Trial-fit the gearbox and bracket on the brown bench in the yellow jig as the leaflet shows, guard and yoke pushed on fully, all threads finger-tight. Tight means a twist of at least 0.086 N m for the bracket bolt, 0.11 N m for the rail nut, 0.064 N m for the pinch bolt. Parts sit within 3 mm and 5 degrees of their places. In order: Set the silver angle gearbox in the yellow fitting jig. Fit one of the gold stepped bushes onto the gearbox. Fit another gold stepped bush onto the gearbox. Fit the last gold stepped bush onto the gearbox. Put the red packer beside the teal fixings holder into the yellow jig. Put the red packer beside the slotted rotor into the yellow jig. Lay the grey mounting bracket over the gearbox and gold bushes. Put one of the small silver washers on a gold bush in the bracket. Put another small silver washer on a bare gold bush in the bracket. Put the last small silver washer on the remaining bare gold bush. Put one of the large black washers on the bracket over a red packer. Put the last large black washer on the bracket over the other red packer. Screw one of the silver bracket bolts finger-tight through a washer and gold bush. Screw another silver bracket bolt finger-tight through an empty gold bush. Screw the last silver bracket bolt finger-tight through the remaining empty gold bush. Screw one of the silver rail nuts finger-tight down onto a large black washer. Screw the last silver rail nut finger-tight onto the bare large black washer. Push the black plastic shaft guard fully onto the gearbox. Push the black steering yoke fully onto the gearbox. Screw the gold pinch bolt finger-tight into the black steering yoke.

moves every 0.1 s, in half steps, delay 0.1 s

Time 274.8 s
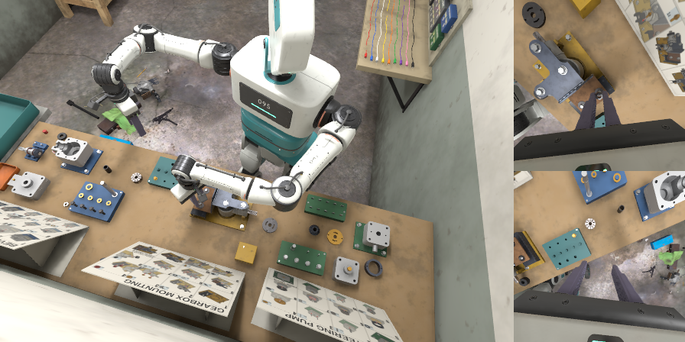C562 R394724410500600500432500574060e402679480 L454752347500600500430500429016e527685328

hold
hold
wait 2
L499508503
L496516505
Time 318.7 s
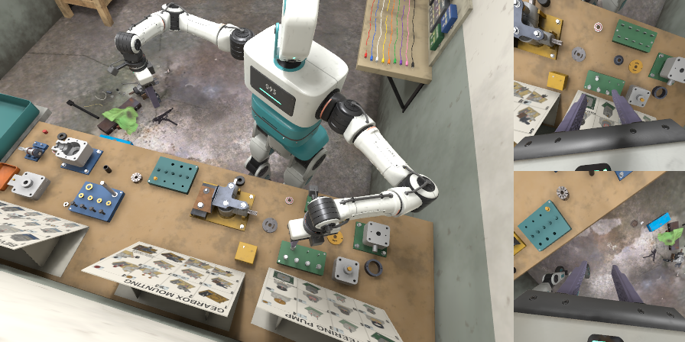C562 R404724451500600500447500585060e426680519 L543724307500600500599500516060e613676327

R501500502 B447504426
B449504427
B452503432
B457502439
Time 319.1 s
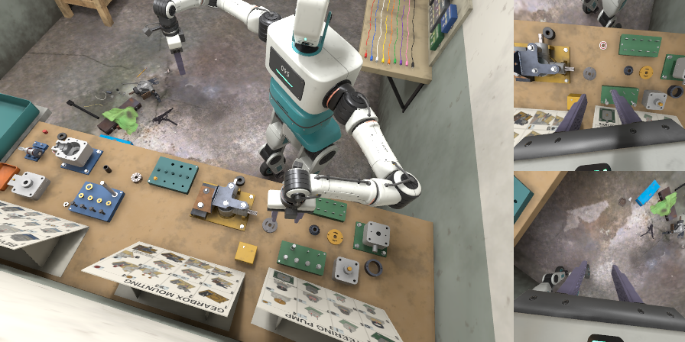C562 R427724497500600500468500595060e463680558 L530724325500600500600500493060e602676329

B463502448
R498500497 B471502459
L501502497 B480501472
L501502497500500500500 B490500485
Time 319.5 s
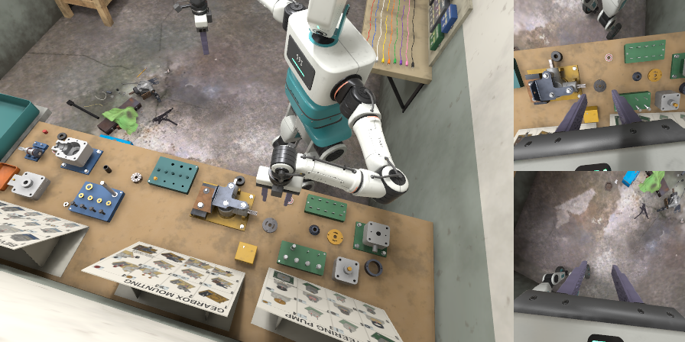C562 R449724526500600500483500599060e495680581 L523724340500600500597500477060e595676332

R498502497 L501500497 B500500493
B510500492
B519500484
B529499473
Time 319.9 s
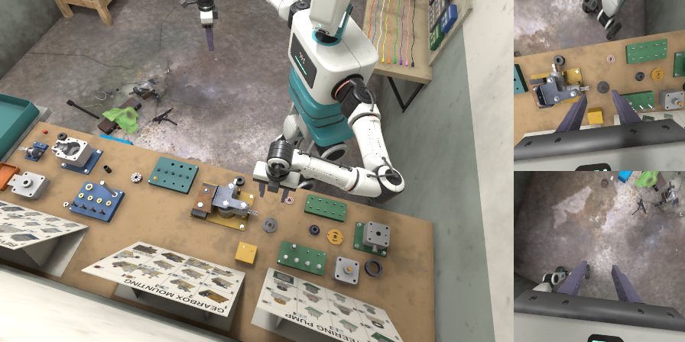C562 R452724530500600500487500599060e499680584 L520724342500600500597500474060e591676332

L495502503 B538498464
R497502502 L494502502 B547498457
B554498451
B559497445
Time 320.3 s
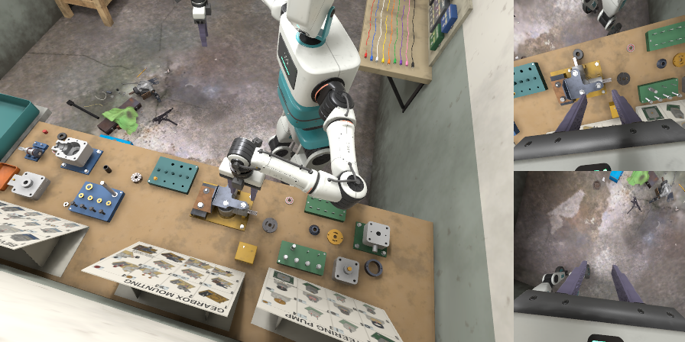C562 R443724539500600500497500600060e496680587 L491724344500600500593500464060e562676327

B563496441
B566496438
R501500502 B567496437
B567496438
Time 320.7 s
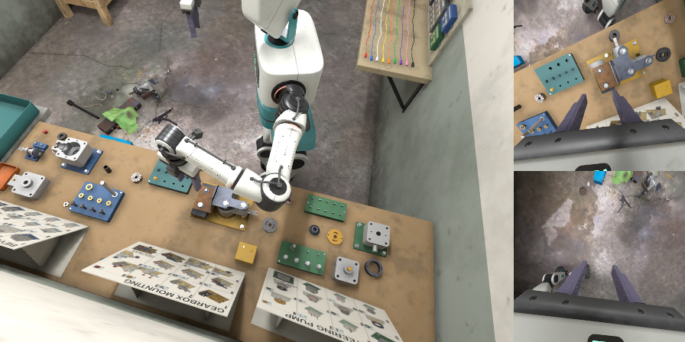C562 R431724555500600500515500599060e491680593 L444724355500600500586500448060e510676325

R501500502 B565496440
B562497443
B557497447
B551498453
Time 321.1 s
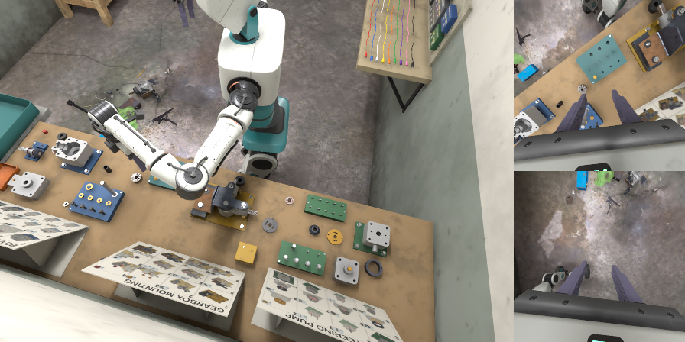C562 R421724573500600500533500594060e488680600 L397724375500600500575500433060e457676333

R502500499 B543498460
B535499467
B526499475
R502498499 L503498498 B516500485
